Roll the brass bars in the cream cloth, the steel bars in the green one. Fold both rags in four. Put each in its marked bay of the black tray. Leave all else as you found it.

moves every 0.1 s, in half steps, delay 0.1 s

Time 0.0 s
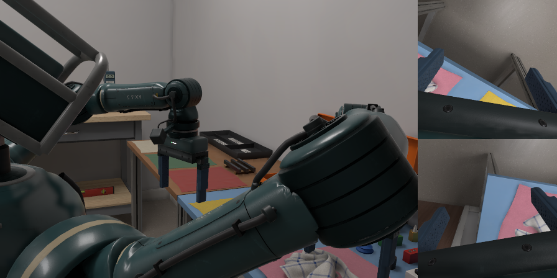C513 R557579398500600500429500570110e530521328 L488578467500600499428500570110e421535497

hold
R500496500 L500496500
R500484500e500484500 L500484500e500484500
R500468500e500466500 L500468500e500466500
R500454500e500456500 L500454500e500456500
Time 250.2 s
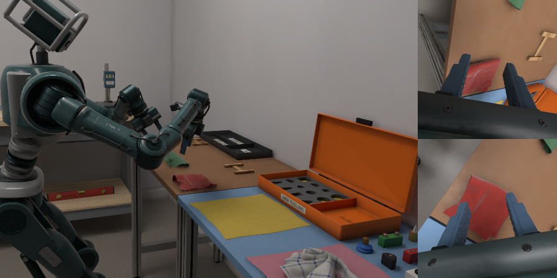C513 R478593628479592532523473593048e461574548 L453593656545588518578452539050e396579703

R457484529486470486505e518454529 L490484573492504525500e471438566
R456484531486472484500e517452533 L492484574492504523500e468438560
R454484531488470484500e515448535 L492486576490502523505e465438553
R455482529488470486500e510450540 L490484575490502525500e466438545
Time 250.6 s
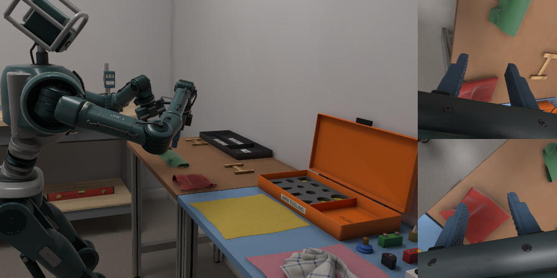C513 R470590634485597520501480598053e464566553 L451590670531595511586467540054e391568714

R457482529488472486505e507446542 L490484573492502525500e470440538
R456484531488470486500e505438543 L490484573492504523500e473442530
R454484531486470486500e500442549 L492484574492504523505e476454522
R457484529486472486500e496442552 L490484573492502523500e486458514
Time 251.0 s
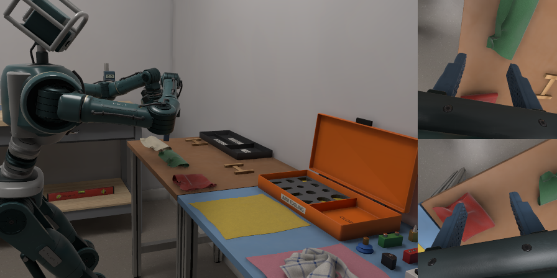C513 R459586641494600506474493596058e466550565 L449586689511599503591489539060e382553724

R459484528488472486500e492450549 L491484569492502523500e486458512
R475490516493484493500 L495490542e491472507
R493496505498496498503 L500496512499500504500
hold
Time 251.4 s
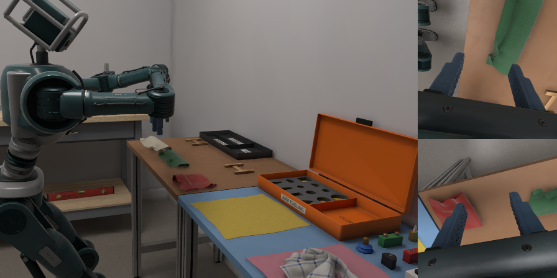C513 R453583645501600499462501592061e465543572 L447583698500600499592500539060e381547725

L500502498
hold
hold
hold
hold
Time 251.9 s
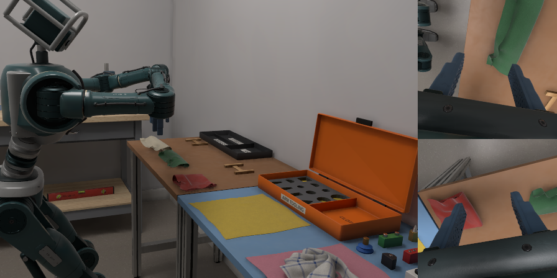C513 R453583645500600500462500592061e465544572 L448584698500600499592501539060e381547725

B500499500
B500498500
L500500500 B500496500
B500494500
B501492500
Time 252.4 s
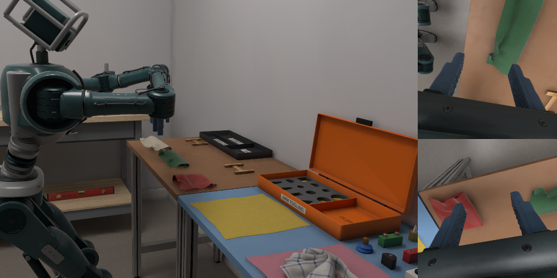C513 R454583644500600500462500592061e465544570 L448584697500600499592500539060e381547723

B501491500
B501490500
B500488500
B500486500
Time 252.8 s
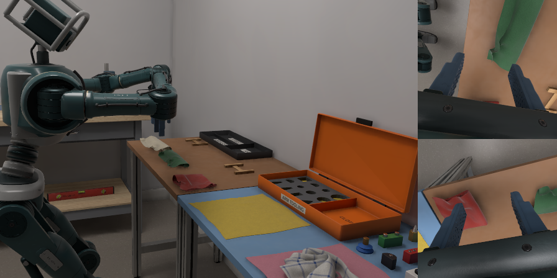C513 R456583640500600500462500592061e467544566 L450584693500600499592500539060e383547719

B501484500
B501483500
B501482499
B501480499
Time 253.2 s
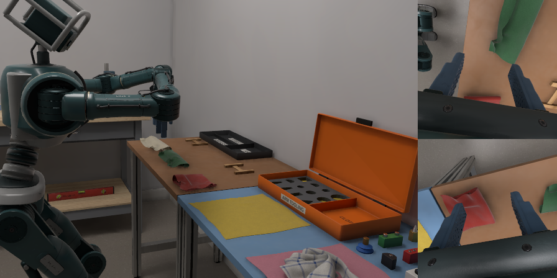C513 R459583633500600500462500592061e471544559 L453584687500600499592501539060e387547713

B501479500
B501478500
B501476500
B501474500
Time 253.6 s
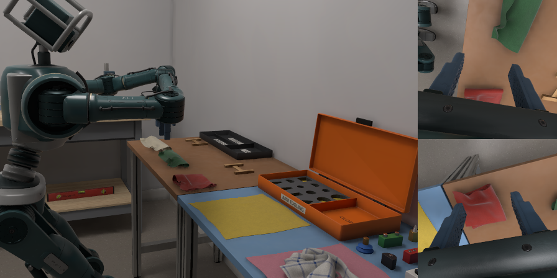C513 R463583625500600500462500593061e475544550 L457584678500600499592500539060e391547704

B502474500
B502472500
B501471500
B501470499
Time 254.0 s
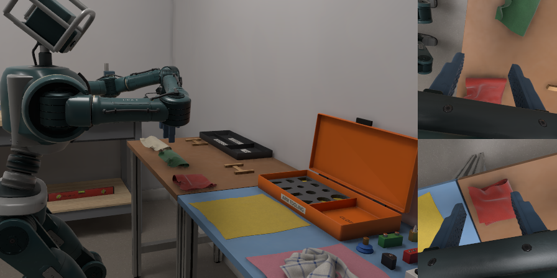C513 R468583614500600500462500593061e480544539 L463584667500600499592501539060e397547692

R498500500 B502469499
B502468500
B502467500
B501466500
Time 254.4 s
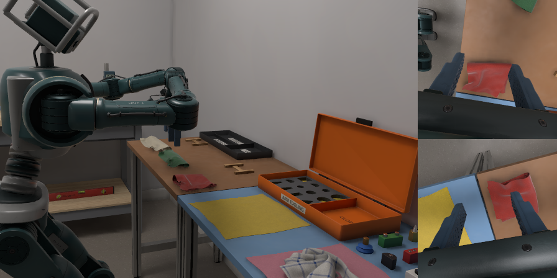C513 R474584601500600500462500593061e487544526 L469584654500600499592501539060e403547680

B501465500
B502464499
B502464499
B502463500
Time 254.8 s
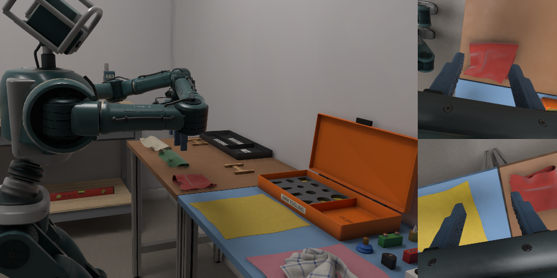C513 R481583586500600500462500593061e493544511 L476584640500600499592500538060e410547665

B502462500
B502462500
B502461499
B502461499
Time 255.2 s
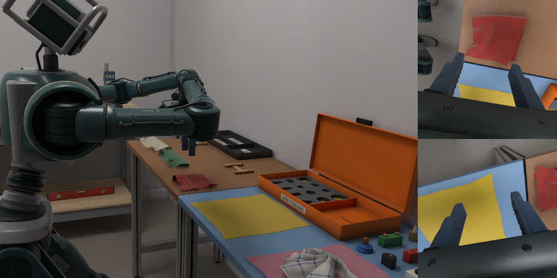C513 R488583571500600500462500593061e501544496 L483584624500600499592500538060e418547649

B502461500
B502460500
B502460500
B502460499
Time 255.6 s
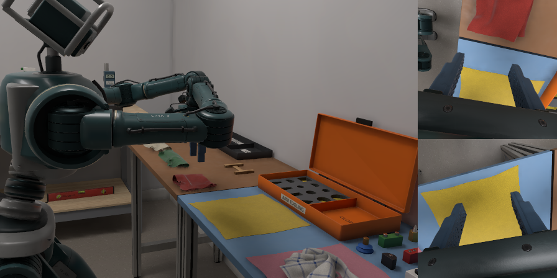C513 R496583555500600500462500593061e508544480 L491584608500600499592500538060e425547634

B502460499
B502460500
B502460500
B502460500
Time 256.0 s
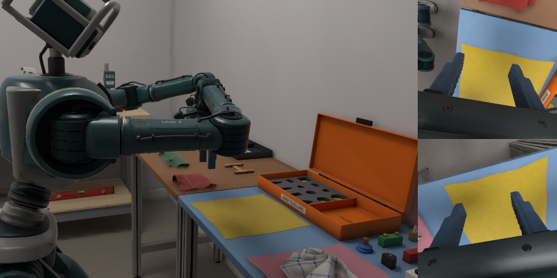C513 R504583538500600500463500593061e516544463 L499584592500600499592500538060e433547617

B502461500
B502461500
B502461499
B502462499
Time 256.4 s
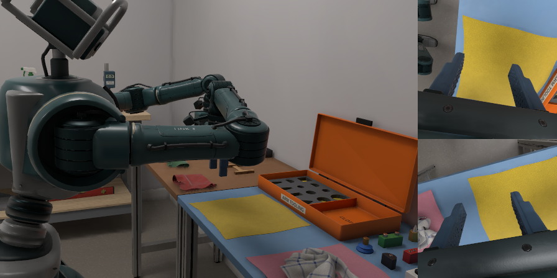C513 R512583522500600500463500593061e524544447 L507584576500600499592500538060e441547601

B502462500
B502462500
B502462499
B502464499
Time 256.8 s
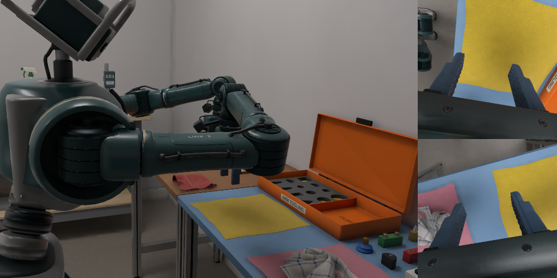C513 R519583507500600500463500593061e531544432 L514584560500600499592500538060e448547586

B502465500
B501466500
B501466500
B502467500
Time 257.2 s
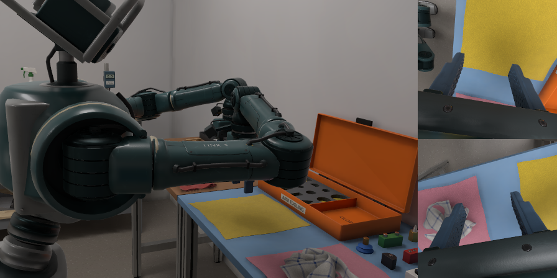C513 R525583494500600500463500593061e536544421 L520584548500600499593501538060e453547575

B502467500
B502469499
B501470499
B501472500
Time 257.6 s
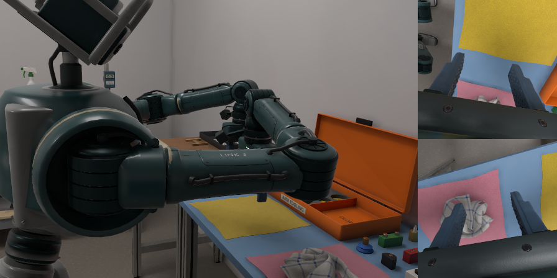C513 R532583479500600500463500593061e543544405 L527584533500600499593500538060e461547559

B501473500
B502474500
B502474500
B501476500
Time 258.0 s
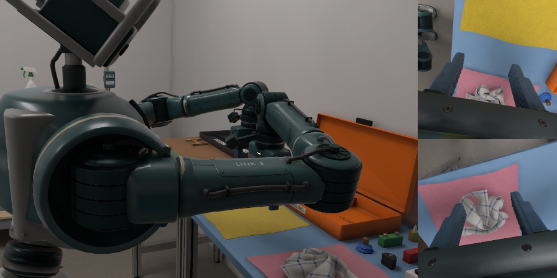C513 R537583468500600500463500593061e549544394 L532584522500600499593500538060e466547548

B501478500
B501479500
B501481499
B501482499
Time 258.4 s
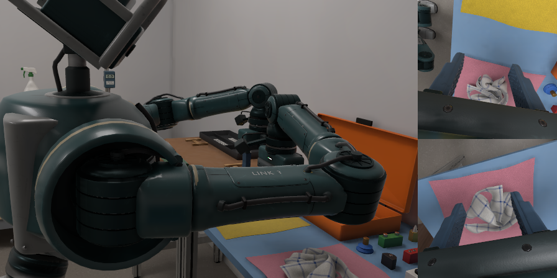C513 R541583459500600500463500593061e552544385 L536584513500600499593500538060e471547540

B501484500
B501485500
B500486500
B500488500
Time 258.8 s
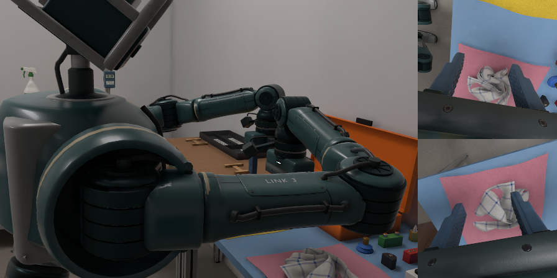C513 R544583453500600500463500593061e555544379 L540584506500600499593500538060e473547533

B501490500
B501491500
B500493500
B500495500
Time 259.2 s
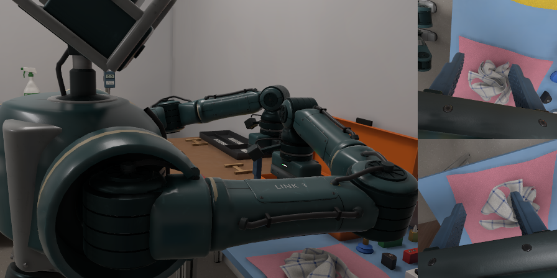C513 R546584449500600500463500593061e557544375 L542584502500600499593501538060e475547530

B500496500
hold
hold
hold
